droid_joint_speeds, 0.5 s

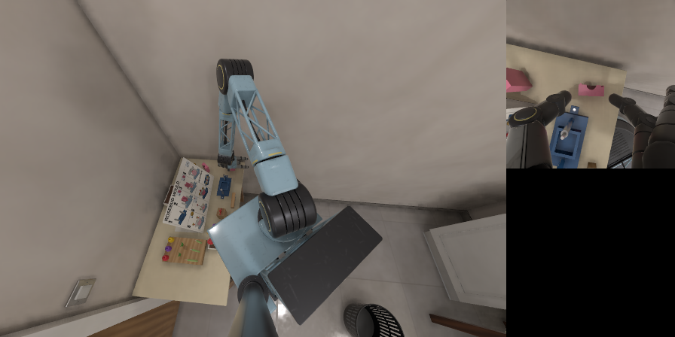R joints 17 71 14 117 34 -36 73, 632 -77 108, 35 -19 -92, -50 -87 -1, 67, tips 0 -47 176, 30 125 157, 0 43 178, -30 125 157. Torso joints 847. Base. Camera -5 164 1182, 41 -29 -86, -58 -82 0

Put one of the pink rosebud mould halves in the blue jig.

[0.01, 0.03, -0.01, -0.03, -0.03, 0.00, -0.01, 0.56, 0.000, 0.000, 0.000, 0.000, 0.000, 0.000, 0.000, 0.000, 0.000, 0.000, 0.000, 0.000, 0.000, 0.000, 0.000, 0.000]
